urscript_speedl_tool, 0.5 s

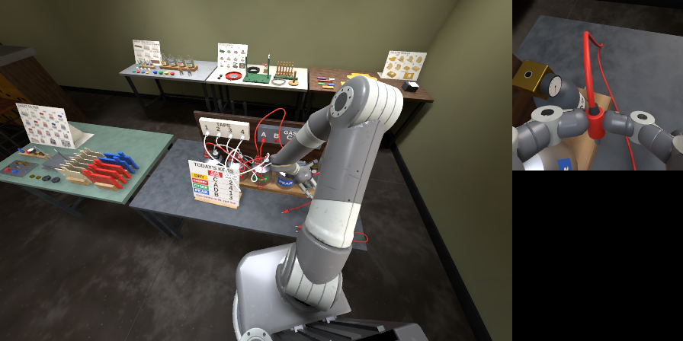R 291 724 543, 67 71 23, 12 19 -97, 10, tips 0 -20 158, 30 98 175, 0 14 160, -30 95 176. Base. Camera 1729, 0 77 64, 100 0 0

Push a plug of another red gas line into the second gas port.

speedl(in_tool([0.112, -0.146, -0.017, 0.50, 0.78, -0.33]), a=5)
rq_move(255)
set_thumb([0.000, 0.000, 0.000])
set_index([0.000, -0.006, 0.002])
set_middle([0.000, 0.000, 0.000])
set_ring([0.000, 0.000, 0.000])
set_base([0.000, 0.000, 0.000])
